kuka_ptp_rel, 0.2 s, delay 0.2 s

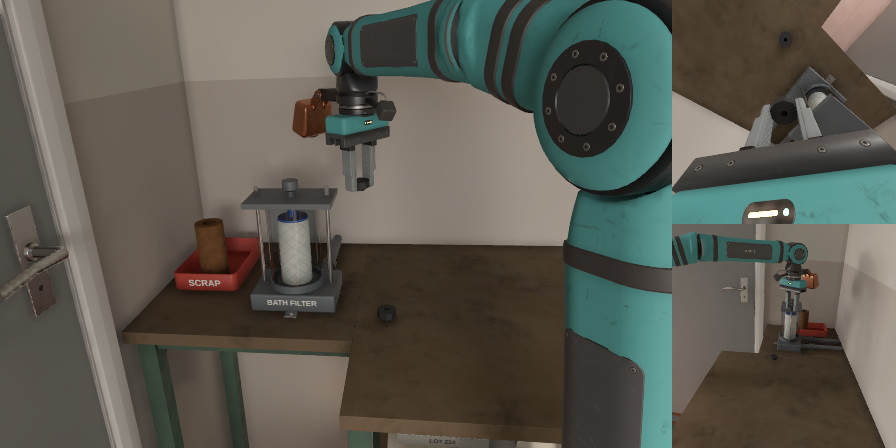R joints 12 1 90 -1 88 -25, 659 -134 236, 0 -1 -100, -21 98 -1, 32. Camera -50 324 469, 81 -47 -35, -51 -86 -4

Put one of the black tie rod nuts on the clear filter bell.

PTP_REL {A1 -2.06, A2 1.65, A3 -3.75, A4 0.40, A5 2.12, A6 -21.13}
GRIP(0.0)
